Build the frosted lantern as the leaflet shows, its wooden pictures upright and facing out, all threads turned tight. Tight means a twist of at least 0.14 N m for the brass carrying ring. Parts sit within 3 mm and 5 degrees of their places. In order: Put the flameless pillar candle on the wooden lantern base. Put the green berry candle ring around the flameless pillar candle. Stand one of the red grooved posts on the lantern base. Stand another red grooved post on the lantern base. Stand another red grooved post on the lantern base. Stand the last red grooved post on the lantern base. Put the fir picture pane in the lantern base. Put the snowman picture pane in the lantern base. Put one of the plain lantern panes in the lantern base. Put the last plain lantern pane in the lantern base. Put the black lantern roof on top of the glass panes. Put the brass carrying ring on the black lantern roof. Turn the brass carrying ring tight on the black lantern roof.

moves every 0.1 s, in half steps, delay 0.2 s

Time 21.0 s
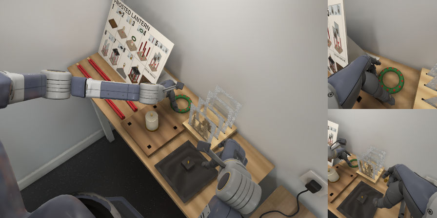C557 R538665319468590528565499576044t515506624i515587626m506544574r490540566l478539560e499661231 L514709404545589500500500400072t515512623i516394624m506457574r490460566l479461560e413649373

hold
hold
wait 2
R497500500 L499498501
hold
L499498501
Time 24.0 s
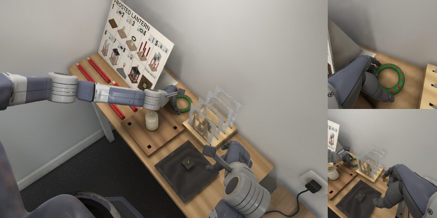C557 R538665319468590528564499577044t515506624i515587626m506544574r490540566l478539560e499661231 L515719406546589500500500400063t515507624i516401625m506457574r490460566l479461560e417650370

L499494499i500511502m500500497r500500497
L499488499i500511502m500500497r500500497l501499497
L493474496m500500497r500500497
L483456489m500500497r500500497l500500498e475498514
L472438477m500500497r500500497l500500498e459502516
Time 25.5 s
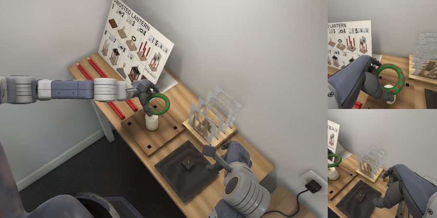C557 R538665319468590528564499577044t515506624i515587626m506544574r490540566l478539560e500661231 L485686378543589485465501406063t515506624i515401625m506455563r490459556l478458551e378654370

R499500499 L493528490500512500500
L496514496
hold
hold
hold
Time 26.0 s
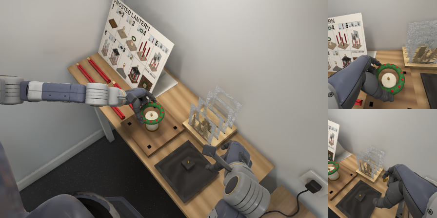C557 R538665319468590528564499577044t515506624i515587626m506544574r490540566l478539560e499661231 L484692376541589481458501409063t515506624i515401625m506455563r489457556l478458551e372653370

hold
L499504499
L499512499
L499528499
L499542499
L499552499
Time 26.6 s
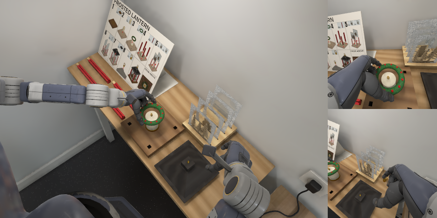C557 R538665319468590528564499577044t515506624i515587626m506544574r490540566l478539560e499661231 L484695376541589481458501409063t515506624i515401625m506455563r489457556l478458551e372654368

L499556499
L499554499e503508489
L497546500
L497532500
L497522500
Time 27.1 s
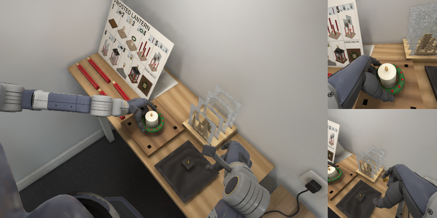C557 R538665319468590528564499577044t515506624i515587626m506544574r490540566l478539560e499661231 L484709376541589481458501409063t515506624i515401625m506455563r489457556l478458551e372657364

L499514501
L499506501
L497502500
hold
hold
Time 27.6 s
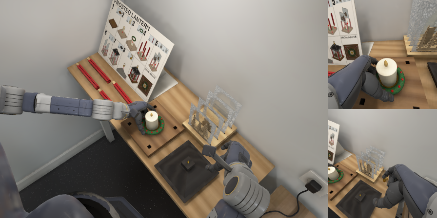C557 R538665319468590528564499577044t515506624i515587626m506544574r490540566l478539560e499661231 L484713376541589481458501409063t515506624i515401625m506455563r489457556l478458551e373658363

hold
hold
L500500497
hold
hold
Lt499489502
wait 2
L496500499
hold
L497500500
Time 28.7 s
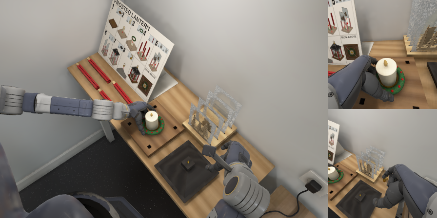C557 R538665319468590528564499577044t515506624i515587626m506544574r490540566l478539560e499661231 L484713376541589481458500409063t515506624i515401625m506455563r489457556l478458551e373658363

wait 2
Rt500508500i500492500 L497498500t499495501i500505501
Rt500512500i500489500 Lt500499500i500499500
Rt500511500i500489500 L499496499t500501500i500498500
R497500500t500510500i500490500 Lt500502500i500498500
R487500507500502500500t500507500i500494500 L499492499t500504499i500498499
R475504517t500502500i500495500 L499488499t500504499i500496499m500501503r500501502l500501501
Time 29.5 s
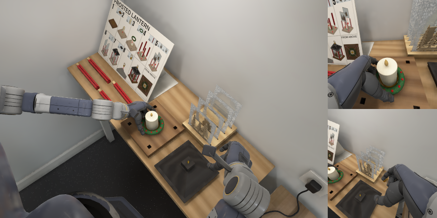C557 R538665319468590528564499577027t515517624i515576626m506544574r490540566l478539560e499661231 L483712376541589481458501409066t515508624i515399625m506455563r489457556l478458551e372658363

R455508537501502501500t500503500i500498500 L497476500m500501506r501503503l500500503
R437512553501504501500t501503499i501494499m500500499r500500499l501500499 L499460499m500500507r500502506l500501504
R418516565501504501500t500502500i500499500m500499500r500499500l501500500e472520534 L499450501m500500506r500501504l501503504
R408518575503504503500m500500501e470520538 L499444499m500500506l501502505
R405518578503504503500m500500501e472518540 L499442499r500500502e501484524
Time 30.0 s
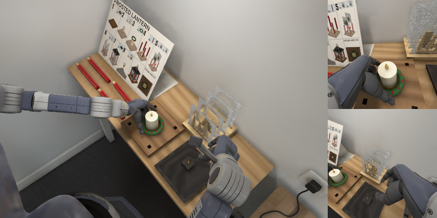C557 R524668331467590529566500575016t515524624i515568625m506543574r490540566l479539559e494665237 L484704376541589481458501409071t515512623i515396624m506456570r490460561l478460555e372656365

R405518578503506503500i500501500e477514540 L497440500r500500502e503482525
R407520577503506503500r500501500e489508537 L490442507500502500500m500500501r500500502l500500502
R407522577503506503500e504504538 L477444520500504503500r500500502
R407524577504504501500e520498542 L461446540503508506500r500500502
R407524577504504501500e531494551 L445448558504510507500r500500502l501500500
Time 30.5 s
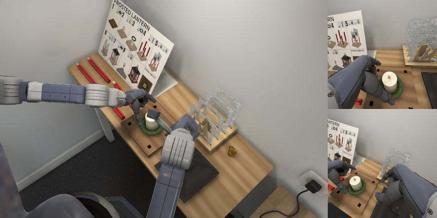C557 R502673350466588533569500572018t515523624i515570626m506543575r490540566l479539560e490668248 L482690378541589481457501410071t515512623i515396624m506456574r490460564l478461559e370650372

R407526577504506504500e536490564 L431450572504512507500
R405528575504506504500e533486575 L422452578506512508500
R405532575504504501500e524482583 L420452581506514508500
R408536572503504503500e510480589 L420452581506514508500
R411542572504506504500e497478591 L420452581506514508500
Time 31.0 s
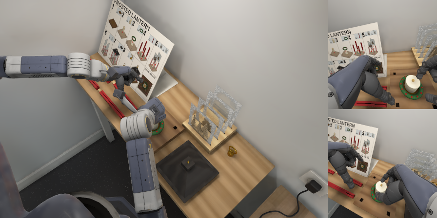C557 R476681372466587537573500569018t515523624i515570626m506543575r490540566l479539560e498665267 L465677396532593481448501415071t515512623i515396624m506457574r490460566l479461560e353628380

R415548571504506504500e485476589 L422452578506514508500
R420558567503504503500e473476584 L431456569506512508500e466430492
R425564561503504503500e463478576 L442462558504510507500
R437566550503504503500e461480565 L458474540503508506500
R451564538 L475484523
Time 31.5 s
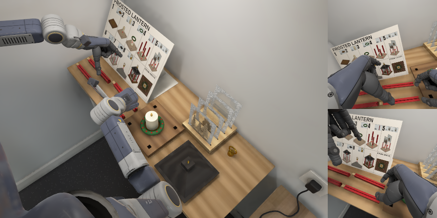C557 R453694392465585540575500566018t515523624i515570626m506543575r490540566l479539560e493659290 L444665418523596483438501422071t515512623i515396624m506456574r490460566l479461560e341606379

R469548526501502501500 L490492507501502501500
R484530513501502501500
R497514503
R501504499
hold
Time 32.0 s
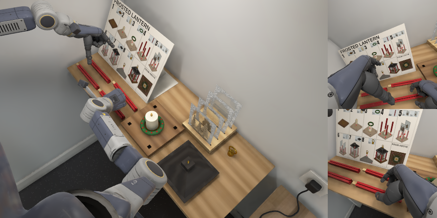C557 R442707400465584542576500564018t515523624i515570626m506543575r490540566l479539560e486656298 L439662423520597484436501423071t515512623i515396624m506456574r490460566l479461560e340604378

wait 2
L500498497
R503498497
R504498496 L501496496
hold
L501498496
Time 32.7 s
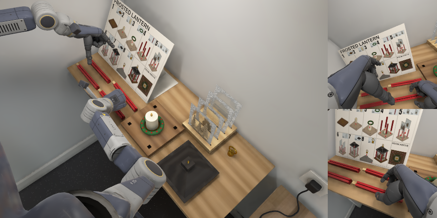C557 R443707400465584542577500564018t515523624i515570626m506543575r490540566l479539560e486656298 L439662423520597484436501423071t515512623i515396624m506456574r490460566l479461560e340604378

hold
hold
R500506497
R500514497
R500524497
R500534497
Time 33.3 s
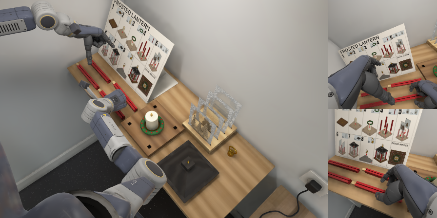C557 R443709400465584542577500564018t515523624i515570626m506543575r490540566l479539560e486656298 L439662422520597484436501423071t515512623i515396624m506456574r490460566l479461560e340604378

R501536496
R501532496
R500524497
R500514497
R500504497
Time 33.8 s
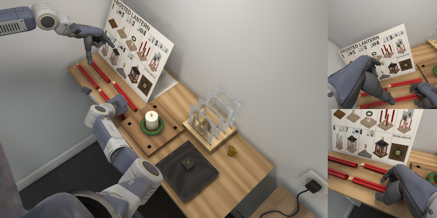C557 R443718400465584542577500564018t515523624i515570626m506543575r490540566l479539560e483657298 L439662422520597484436501423071t515512623i515396624m506456574r490460566l479461560e340604378

hold
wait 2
Rt500505500i500495500
hold
Rt500505500i500494500
Rt500505500i500494500
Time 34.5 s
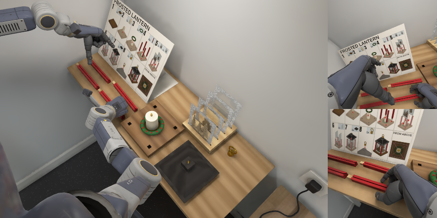C557 R443719400465584542577500564015t515526624i515568626m506543575r490540566l479539560e483657298 L439662422520597484436501423071t515512623i515396624m506456574r490460566l479461560e340604378

Rt500504500i500494500
Rt500504500i500494500
Rt500502500i500498500
Rt501510497i502489496m500500498r500500499l500500499
Rt502521492i504480491m500500497r500500497l500500497
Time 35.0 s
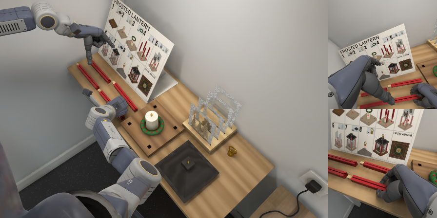C557 R443719400465584542577500564006t515531625i515561626m506543575r490540566l479539560e483657298 L439662422520597484436501423071t515512623i515396624m506456574r490460566l479461560e340604378

Rt503528488i505473487m500500497
Rm500500497r500500497
Rm500500497r500500497l501501497
R500494497m500500497
R500488497m500500497r500500497
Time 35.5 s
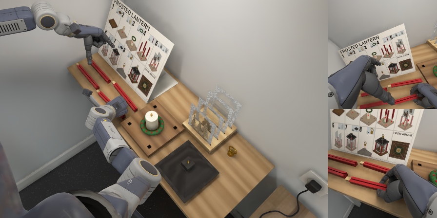C557 R443719400465584542577500564003t515533624i517559625m506544570r490540562l479539556e483657298 L439662422520597484436501423071t515512623i515396624m506456574r490460566l479461560e340604378

R503476497500498497500m500500497r500500497l500500498
R508462497500496492500e517494503
R514448497499490484500t504526489m500500497r500501497l500500498e524490504
R523442497497482475500e530488504
R528442497497474466500
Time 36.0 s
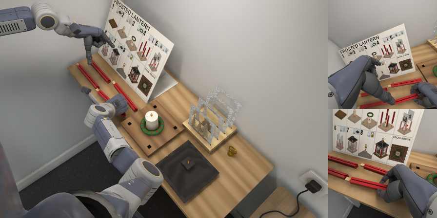C557 R444713400468585541575497566003t515533624i517559625m507544567r490540559l479540553e486656298 L439662422520597484436501423071t515512623i515396624m506456574r490460566l479461560e340604378

R531446497497472460500m500501498r499501499l500501499
R534452497497470458500
R534456497497470458500
R535460496496470456500r500501499l500501499
R534462494496468456500e537474508
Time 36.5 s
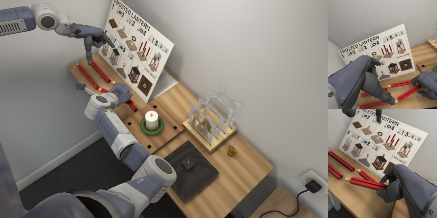C557 R454698399493594532548475584004t515533624i517559625m507545563r490542557l478541552e495652299 L439662422520597484436501423071t515512623i515396624m506456574r490460566l479461560e340604378

R534466494497470458500e540472508
R535468496497470458500
R534470494496470456500
R534470494496470456500
R534472494496470459500t505527489r500501500
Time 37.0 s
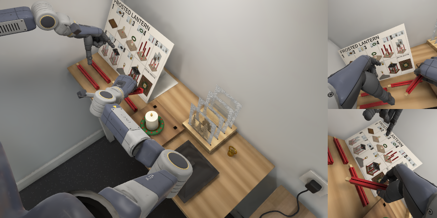C557 R464689399520593531514466593004t515533624i517559625m507545563r490542556l478542551e505645300 L439662422520597484436501423071t515512623i515396624m506456574r490460566l479461560e340604378

R535474493496470459500
R535478493496470456500e538462501
R535480493496468456500e538458501
R535482493497468458500e538458498
R535484493497470458500
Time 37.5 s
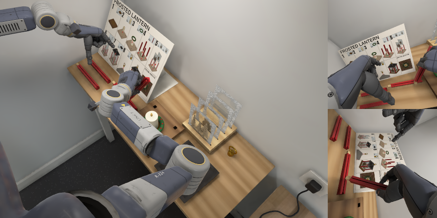C557 R474682398547580537474473593004t516533624i517559625m507545563r490543556l478542551e515636300 L439662422520597484436501423071t515512623i515396624m506456574r490460566l479461560e340604378

R535488493496472459500
R535496493496472462500
R530506493497476466500
R524514493497482475500
R516514496499488484500
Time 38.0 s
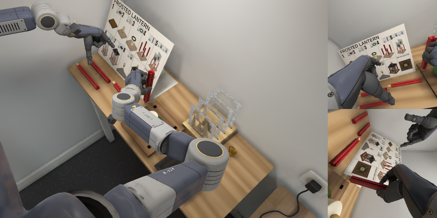C557 R485679397562561550442492581004t516533624i517559625m507545563r490543556l478542551e524627299 L439662422520597484436501423071t515512623i515396624m506456574r490460566l479461560e340604378

R507512496500494492500
R501508496
hold
hold
hold
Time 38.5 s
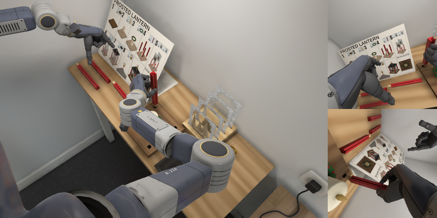C557 R488683397564554554436500577004t516533624i517559625m507545563r490543556l478542551e524627298 L439662422520597484436501423071t515512623i515396624m506456574r490460566l479461560e340604378

R500502497503500503500
R500506497507500504500
R500510497
R500510497e496506501
R500504497e497498506
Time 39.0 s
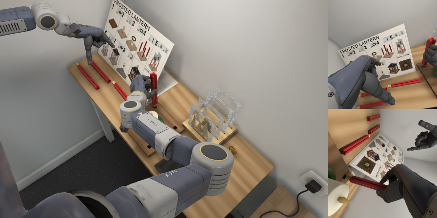C557 R487684397563554555436497577004t516533624i517559625m507545563r490543556l478542551e524630296 L439662422520597484436501423071t515512623i515396624m506456574r490460566l479461560e340604378

hold
hold
hold
R501500496501502499500
R501504496
R500508497
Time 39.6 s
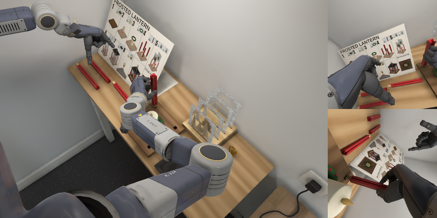C557 R488685397564553555436497577004t516533624i517559625m507545563r490543556l478542551e524630297 L439662422520597484436501423071t515512623i515396624m506456574r490460566l479461560e340604378

R500510497
R500510497
R500510497
R500510497
R500510497
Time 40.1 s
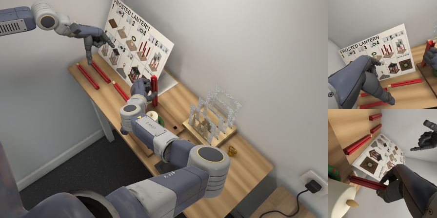C557 R488688397564553555437497577004t516533624i517559625m507545563r490543556l478542551e523632296 L439662422520597484436501423071t515512623i515396624m506456574r490460566l479461560e340604378

R500510497
R500510497
R500506497
R500502497
hold
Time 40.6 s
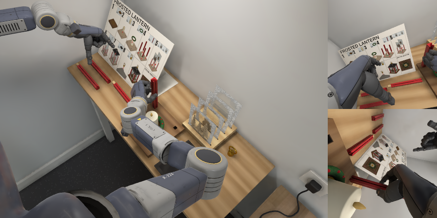C557 R488690397564553555437497577004t516533624i517559625m507545563r490543556l478542551e522633296 L439662422520597484436501423071t515512623i515396624m506456574r490460566l479461560e340604378

Rt506527489i504474488
hold
Rt503514495i502486495
Rt499500500i501500500
R500500497t500499500i500501500
R500498497t500497500i500502500
R499496496t501497500i500503500
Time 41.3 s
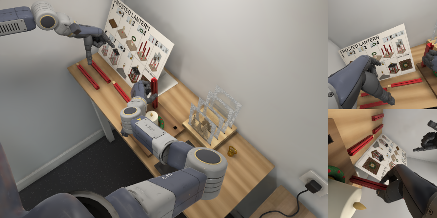C557 R488690397564553555437497577006t515532624i517561625m507545563r490543556l478542551e522633296 L439662422520597484436501423071t515512623i515396624m506456574r490460566l479461560e340604378

R497492494t501492500i500508500m500500502r500499502l500499501
R491484489t500493500i499508500m500499505r500500504l501497503
R486474483t500495500m500500506r500498506l500499504
R479470482501502504500t499499500m500500506r500499503l500499503e504488504
R473472485501508513500m500500506r500497504l500501504
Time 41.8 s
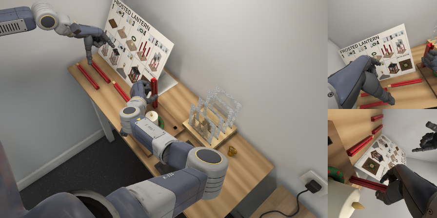C557 R486688396564553555437497577018t516524624i516569625m507544566r490543559l478540553e523632296 L439662422520597484436501423071t515512623i515396624m506456574r490460566l479461560e340604378

R467482487501514521500r500498503l501499504
R463498492502522530500m500499503r500499503l501499504
R459508496504528538500r500500502
R459516499506530542500
R462518502506530542500r500501501
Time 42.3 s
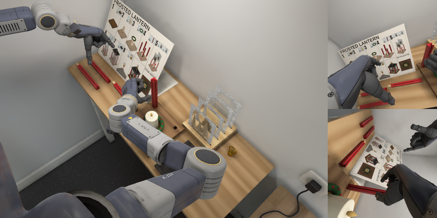C557 R476685393559566546452482586018t515523624i516571625m507543574r490540565l479539559e518638296 L439662422520597484436501423071t515512623i515396624m506456574r490460566l479461560e340604378

R466518503506530542500e458534506
R467518504504532544500
R469518506504530544500
R473520507506530542500
R476520510506532542500
